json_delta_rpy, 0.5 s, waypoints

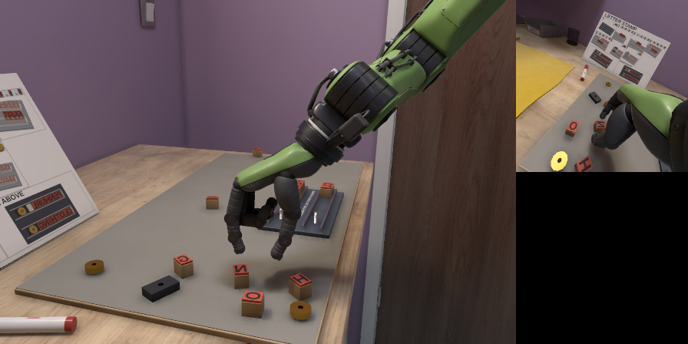R 422 -452 73, 20 3 -98, 34 -94 5, 19, tips 15 23 124, 15 71 126, 6 43 74, -10 40 66. Base. Camera 828 -175 320, -79 -54 -29, -56 83 0

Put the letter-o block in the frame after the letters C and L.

{"arm": {"position": {"x": -1.9, "y": -0.8, "z": 0.5}, "rotation": {"roll": 0.0, "pitch": -0.1, "yaw": 0.0}, "thumb": {"thumb_x": 0.1, "thumb_y": 0.1, "thumb_z": 0.0}, "index": {"index_x": -0.3, "index_y": 0.5, "index_z": -0.1}, "middle": {"middle_x": -0.3, "middle_y": 0.1, "middle_z": 0.5}, "ring": {"ring_x": 0.0, "ring_y": 0.4, "ring_z": -0.2}}, "base": {"forward": 0.0, "left": 0.0, "turn_left": 4.3}}
